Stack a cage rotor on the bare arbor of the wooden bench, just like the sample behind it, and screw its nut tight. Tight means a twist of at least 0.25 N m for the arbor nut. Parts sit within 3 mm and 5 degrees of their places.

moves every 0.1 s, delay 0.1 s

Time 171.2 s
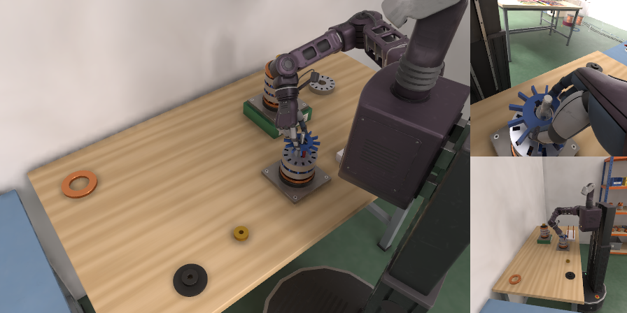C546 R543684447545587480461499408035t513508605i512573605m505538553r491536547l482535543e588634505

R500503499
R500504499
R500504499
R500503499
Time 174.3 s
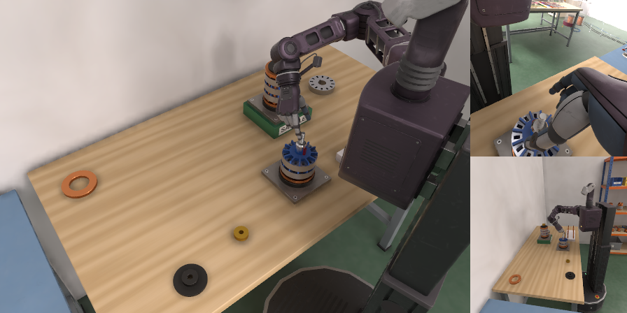C546 R543672447545587481461500408048t512498604i512581605m505537562r492535554l482533547e589627506

Rl501500501
Rl500500501
Rt500499500i501501499m500500501l500500501
Rt500492499i501509497m500504511r500500503l500500502
Rt500482495i503519492m498521529r499507525l501499512
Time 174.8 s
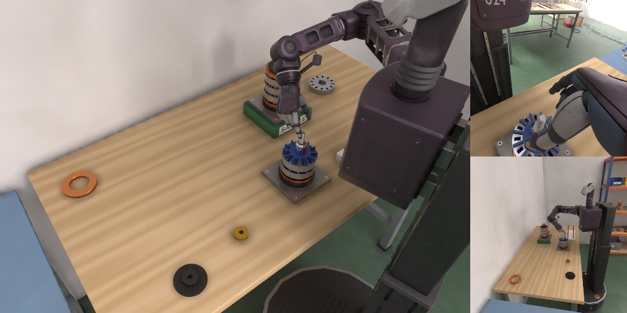C546 R543671447546587481461500408050t512497604i513582605m505537563r492534555l482533549e589627506

Rt500476488i504525487m498555532r497537541l498516534
Rt500480487i504517489m499567516r497569530l494551534
Rt499488489i503511491m500550500r499568507l491569510
Ri501505496r500542492l491556487
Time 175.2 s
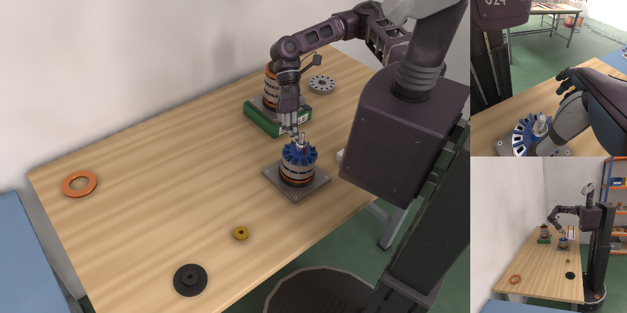C546 R543671447546587481461500408081t512472593i517606593m503595597r489583598l478563589e589627506

Rt501498498m500509496r501516492l499524485
Rt501499499l501508492
Rl502503496e499494500
Re498483501
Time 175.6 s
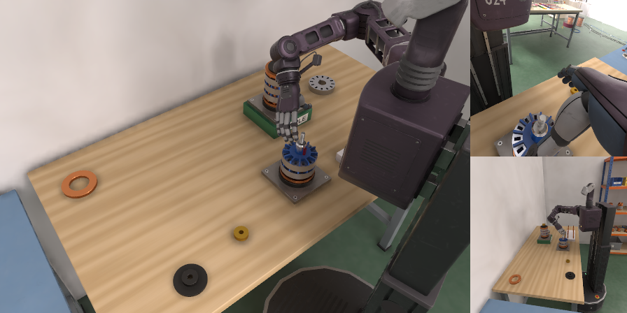C546 R543671447546587481461500408081t513469589i517610590m503610591r490610588l474604572e589627506

Rr500501500
Rl500501499
hold
hold
hold
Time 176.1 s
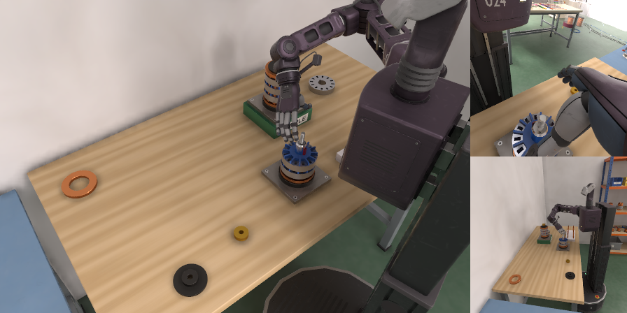C546 R543671447546587481461500408081t513469589i517610590m503610591r490611588l474606569e588623506

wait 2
R500489498
R500476498
R499460499
R500451500
R501451506501502500500e510476499
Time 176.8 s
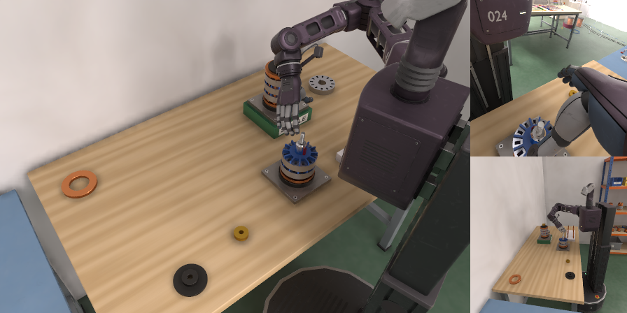C546 R543663447546587481461500408081t513469589i517610590m503610591r490611588l474606569e589620506

R503458515502505501500
R505474531503511503500
R508487546505515504500
R510496556506517504500e546495496
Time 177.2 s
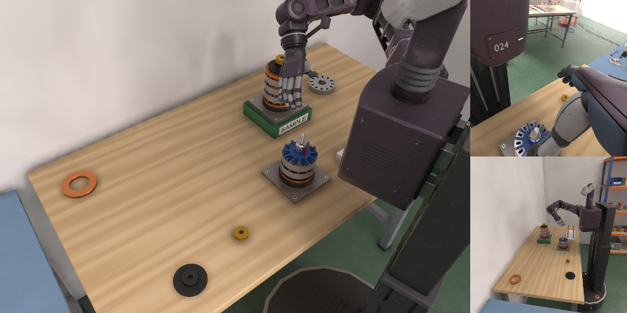C546 R544647453542588480455501411081t513469589i517610590m503610591r490611588l474606569e595613505

R510499558506518504500e541489493
R509499557506518505500e537486491
R509499557507518505500e531490491
R509500558507518505500e525494492
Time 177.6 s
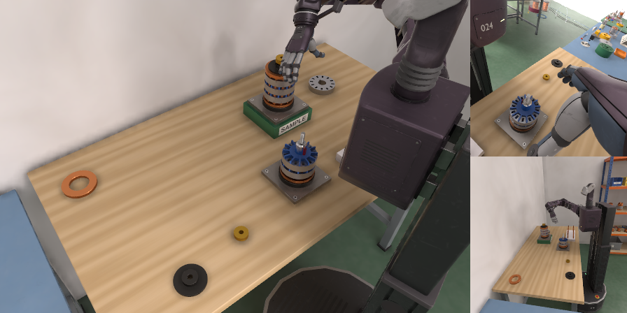C546 R547646475531592477435503424081t513469589i517610590m503610591r490611588l474606569e612610503

R509500559507518504500e521497493
R509500558507518504500e517499494
R509500558507518504500e512502496
R509500559508519505500e510504497
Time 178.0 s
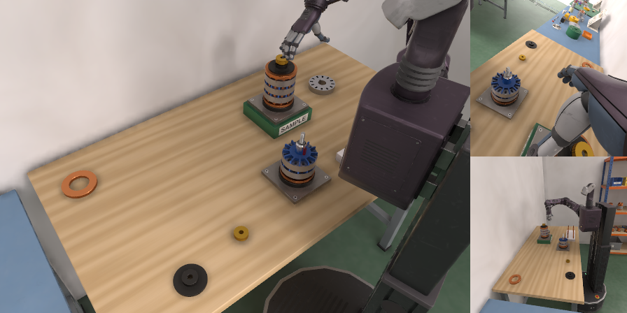C546 R550646498520596478418504443081t513469589i517610590m503610591r490611588l474606569e621608501

R510500559508519505500
R510500558507518505500
R509501557507518504500
R507505553507517504500
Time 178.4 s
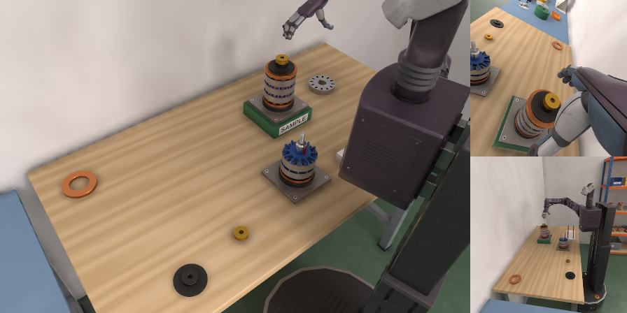C546 R554646521508598483406501465081t513469589i517610590m503610591r490611588l474606569e623610500

R506512546506515503500
R505528531505510502500
R502544516503505501500
R500555505
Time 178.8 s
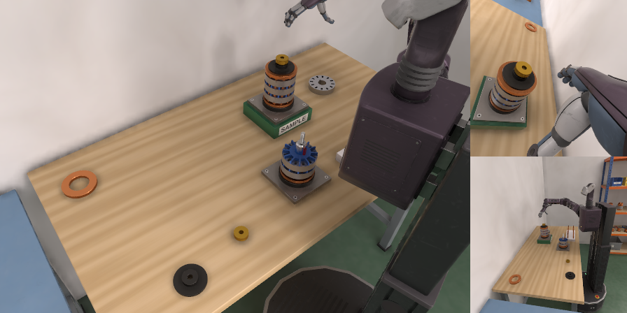C546 R556651539500599488401498484081t513469589i517610590m503610591r490611588l474606569e621612501

R500558501
R500559499
R500560499e494521504
R499559498e489522504
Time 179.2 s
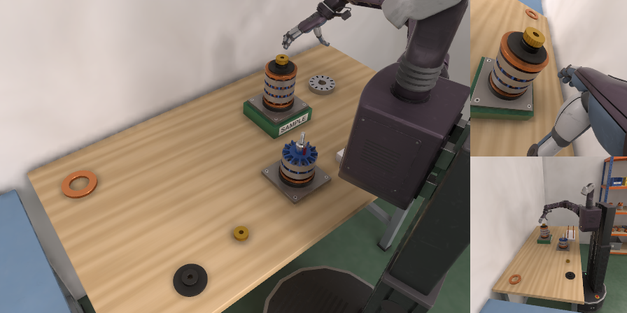C546 R556673541500599489401498486081t513469589i517610590m503610591r490611588l474606569e621618502

R500557498e487522503
R500547499e487519503
R500535499e490518502
R500518499
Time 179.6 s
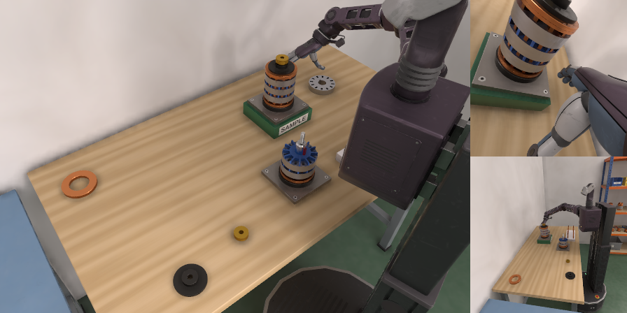C546 R556695541500599489401498485081t513469589i517610590m503610591r490611588l474606569e616626503

R500506499
hold
hold
hold
hold
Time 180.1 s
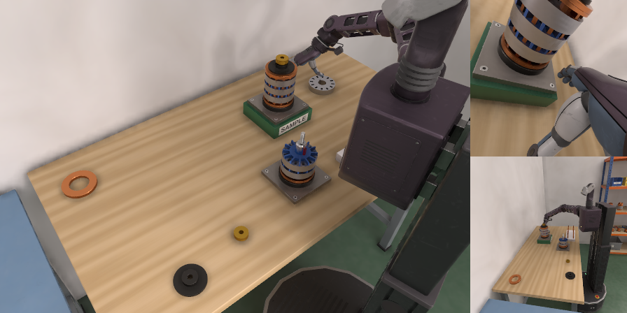C546 R556700541500599489401498486081t513469589i517610590m503610591r490611588l474606569e615629504

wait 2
B499497500
B496487499
B493473499
B489461499
B487454499
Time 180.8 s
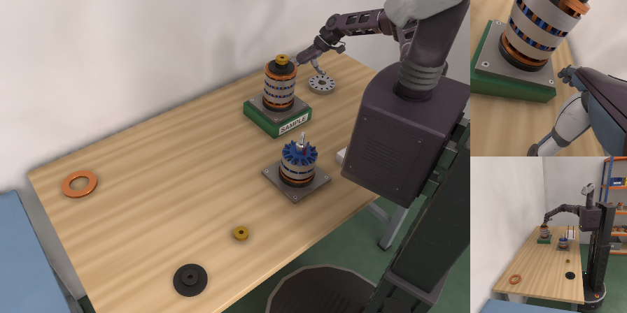C546 R560699544500599490401498486081t513469589i517610590m503610591r490611588l474606569e619629507

B486452499
B488455499
B490464499
B494477499
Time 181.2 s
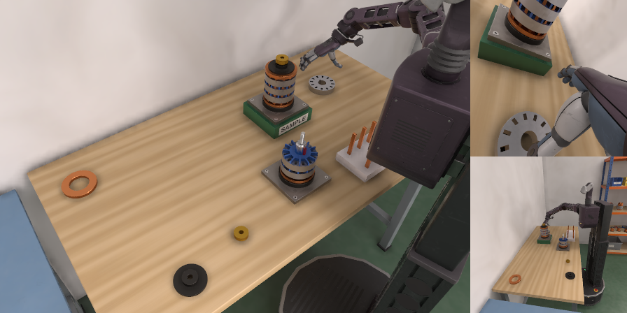C546 R577700557499599489401498486081t513469589i517610590m503610591r490611588l474606569e635629518

R497498497
hold
hold
hold
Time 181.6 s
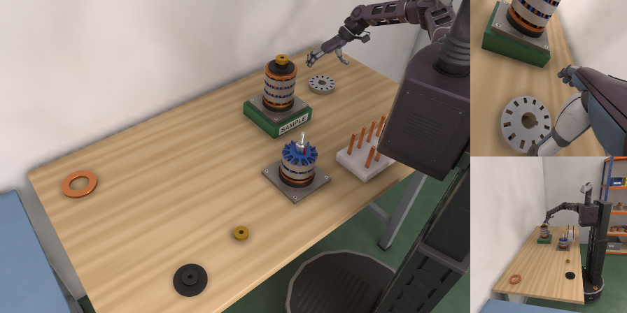C546 R582700560499599489401498486081t513469589i517610590m503610591r490611588l474606569e640629522

hold
hold
hold
hold
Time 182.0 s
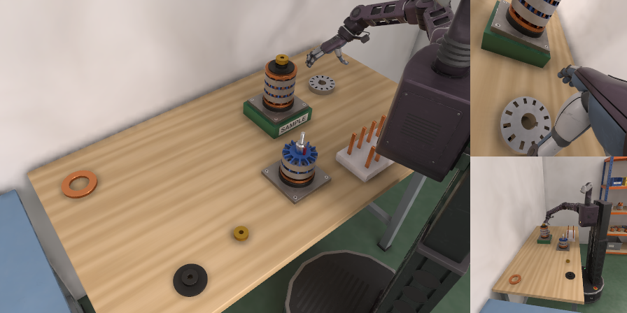C546 R582700560499599489401498486081t513469589i517610590m503610591r490611588l474606569e640629522

R499510499
R499522499
R499534499e488524500
R499536499e488528498
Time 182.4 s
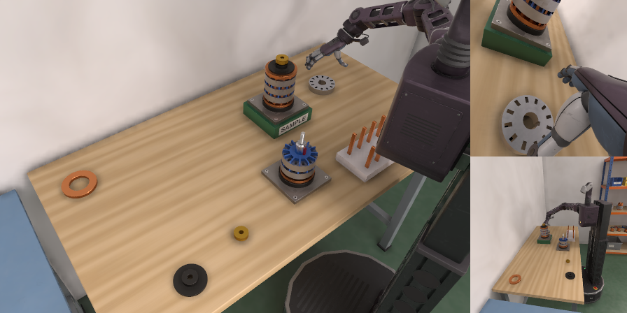C546 R581704560499599489401498486081t513469589i517610590m503610591r490611588l474606569e638631522

R500532498e490527497
R500525498e491521497
R500517498e493516498
R500513499e494512498
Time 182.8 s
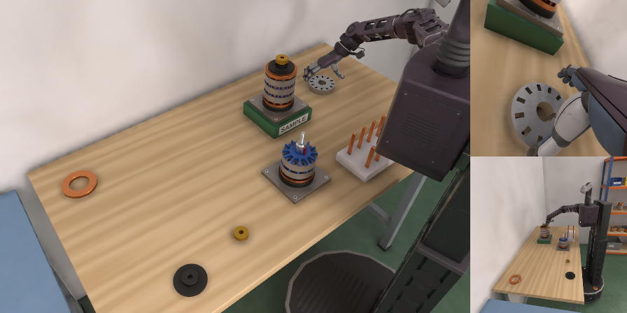C546 R581716560499599489401498486081t513469589i517610590m503610591r490611588l474606569e634641521

R500507499e496507499
Re499504499
hold
hold
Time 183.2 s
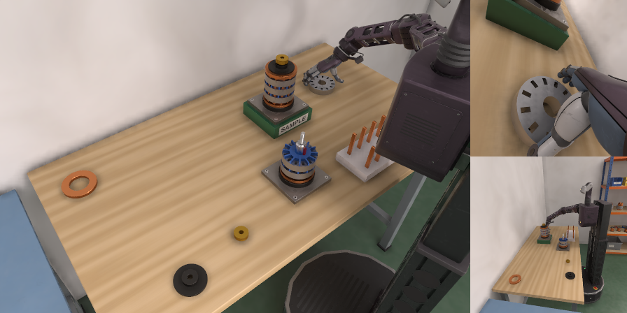C546 R581720560499599489401498486081t513469589i517610590m503610591r490611588l474606569e633644521

hold
Rt500504504i500495504m500495504r500494505l501496505
hold
Rt500504504i500495504m500495504r500494504l501496505
Ri500495504m500495504r500494504l501496505
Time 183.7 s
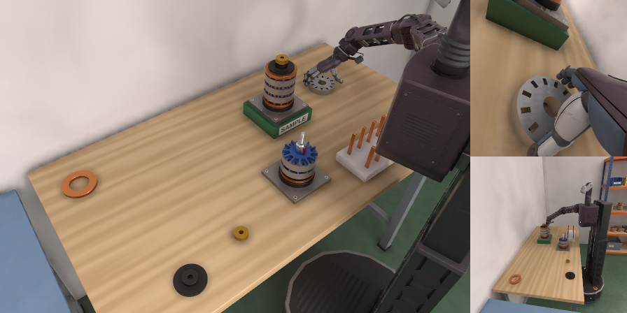C546 R581720560499599489401498486081t513471592i517606593m503607594r490607592l475603573e633644521

Rt500502502i500496504m500495504r500494504l501495505
Rt500502502i500495504m500495504l501496504
Rt500503502i500494504m500494503r500495503l501496504
Rt500504502i500494503m500494503r500495503l500495504
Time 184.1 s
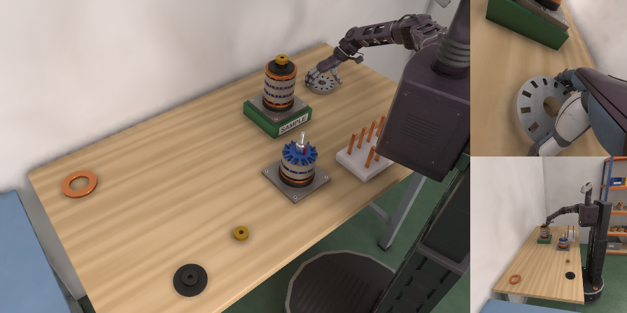C546 R581720560499599489401498486081t513475595i517602597m503601599r490600596l476597578e633644521

Rt500504503i500498501m500499501r500495503l500495504
Rt500505503r500496503l500496503
Rt500505502m500500499r500496503l500496503
Rt500505502r499500500l500494504
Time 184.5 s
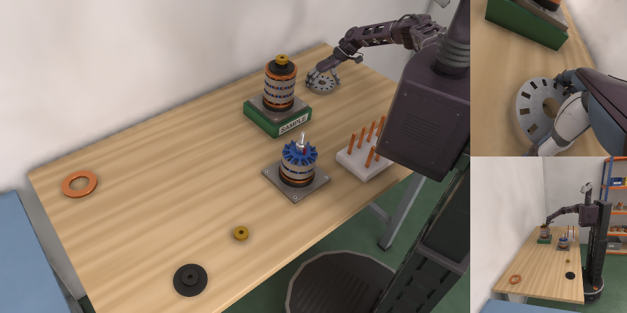C546 R581720560499599489401498486081t513479598i517600598m503599601r490595599l476592583e633644521

R501500499500500499500t500504502r500500499
Rl500496502
Rt500503502m501500500l500497502
Rl500502499
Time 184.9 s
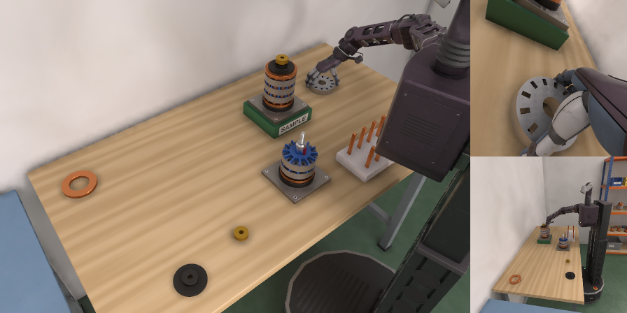C546 R581720560500599489401498486081t513485600i517600598m503599600r489596599l476586587e632644521

Rt500501500i500496502m500499500l500505497
Rt500513503i500490504m500496501r500498501
Rt501528503i500482506m500491502r500496501
Rt501536502i499478507m500489503r500495502
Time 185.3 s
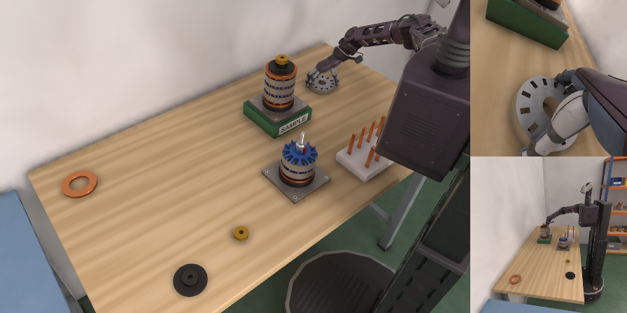C546 R581720560500599489401498486081t513488602i518599598m503599599r489596599l476590584e632644521

Rr500495502
Ri499478506m500489502
Rr501494502
Rt500532501
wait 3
Re501504498
R500500499
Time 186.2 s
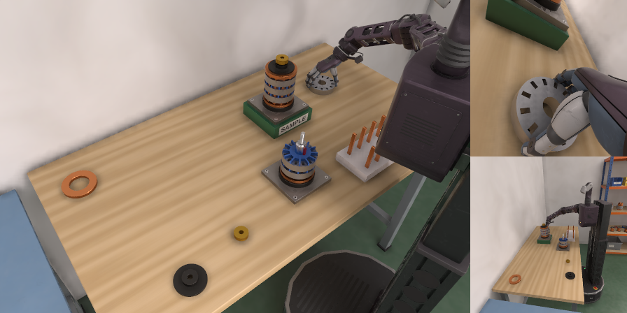C546 R581720560500599489401498486081t513491603i518598599m503598600r489595599l476591584e632644521

Re503509496
R500500499500501500500
R500500498500507500500t498533501i498479506m501489502e511506497
R500500498500514500500
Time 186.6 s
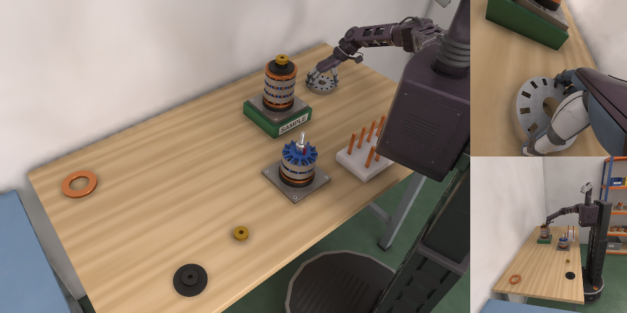C546 R581720560500599489401498486081t513491603i518598599m503598600r489595599l476591584e634647520

R500500498500522500500
R499500499501527500500t502533501
R499500498501531500500
R499500498500531500500
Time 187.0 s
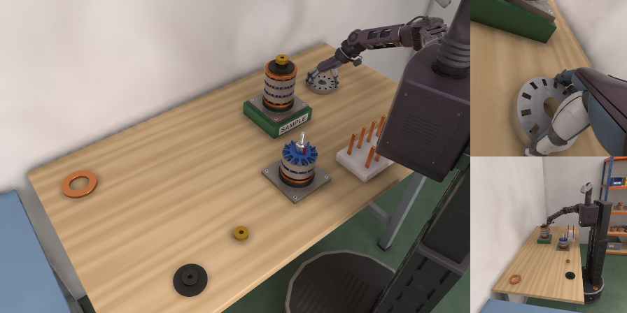C546 R581720560498599490401499511081t511491603i519598599m504598600r490595599l476591584e641645519

R499500498500529500500t504533501i497479506
R499500499500526500500
R499500499500524500500
R498500498499521500500e498486503
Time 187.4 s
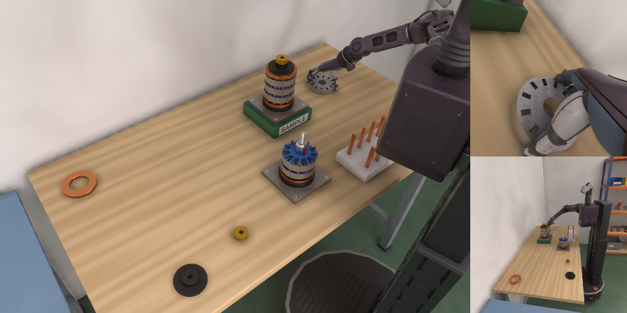C546 R581720559494600492412499548081t512491603i519598599m504598600r490595599l476591584e647639519

R498500497499519500500
R498501498500519500500
R499501499500524500500
R499500500500528500500
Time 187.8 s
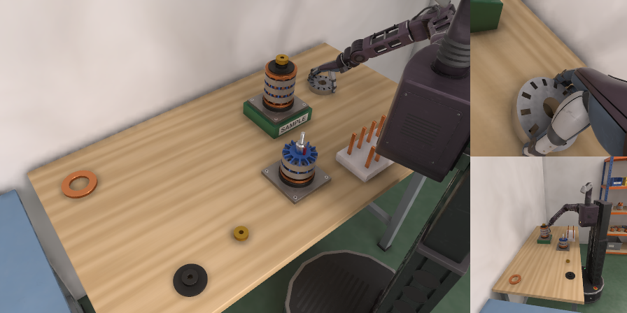C546 R580720559492599493427499569081t512491603i518598599m504598600r489595599l476591584e647636519

R499500500500531500500
R498500501500532500500t503533501i497479506r501493502
R498500500500532500500e490506502
R498500500500532500500
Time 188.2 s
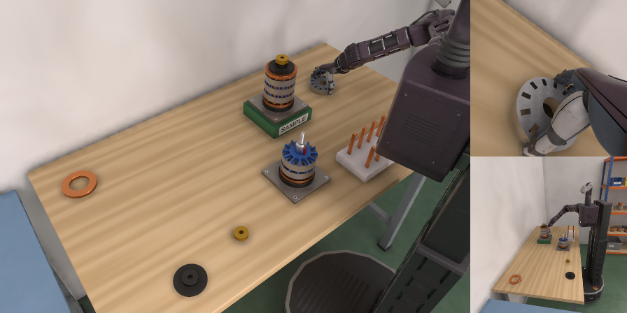C546 R580720559489599497458498591081t513491603i518598599m504598600r489595599l476591584e647640518

R498500500500531500500
R498500500500531500500
R498500499500531499500
R498500499500530499500
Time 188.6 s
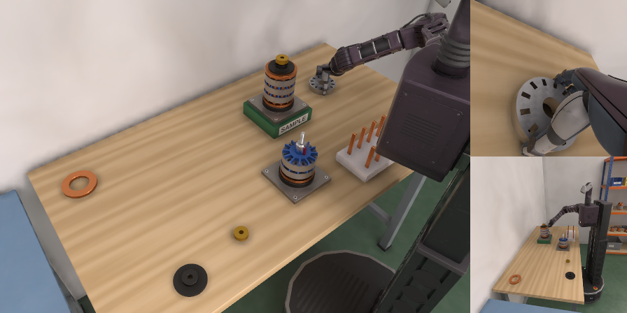C546 R579720560489599502499498600081t513491603i518598599m503598600r489595599l476591584e641643519

R498500499500526500500
R499500500500521500500
R500500499500513500500
R500500499
